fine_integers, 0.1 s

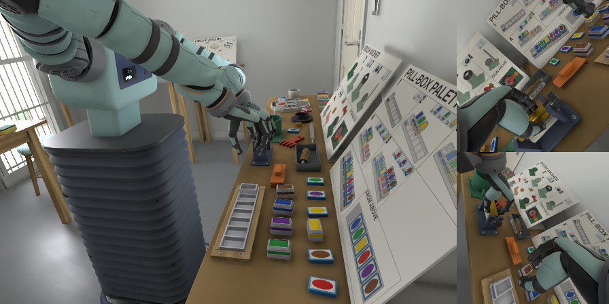R 462 -195 122, 0 0 -100, 86 51 0, 30, tips 13 18 104, 17 61 105, 4 61 106. L 461 -7 64, 0 0 -100, -100 0 0, 17, tips 12 -24 104, 18 -54 105, 3 -55 105. Base. Camera 586 -771 386, -26 87 -42, 97 24 -11
46188,-19530,12183,-15581,-27242,-21,2996,1264,1845,10427,1742,6085,10548,386,6117,10568,46090,-652,6363,-22234,22175,72,1747,1244,-2442,10448,1773,-5395,10514,295,-5504,10509,0,0,0

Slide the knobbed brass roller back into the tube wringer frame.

46178,-19511,12185,-15584,-27244,-15,3023,1278,1833,10428,1741,6098,10549,388,6105,10567,46124,-663,5707,-22226,22173,72,225,1444,-4334,9752,1673,-3995,10114,397,-5019,10312,0,6,1
